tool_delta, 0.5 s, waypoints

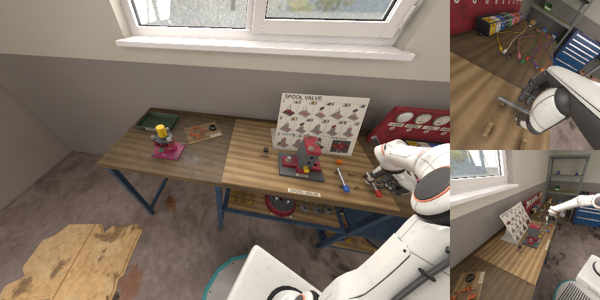R 728 637 381, 3 99 16, 98 0 -19, 28, tips 21 42 176, 34 91 178, 9 92 178, -14 57 94, -31 55 84. Base. Camera 687, 0 73 69, 100 0 0

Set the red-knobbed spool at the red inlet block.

R499500506500500500496t500502500i500497500m500496500r500500500l501500500 B500500500
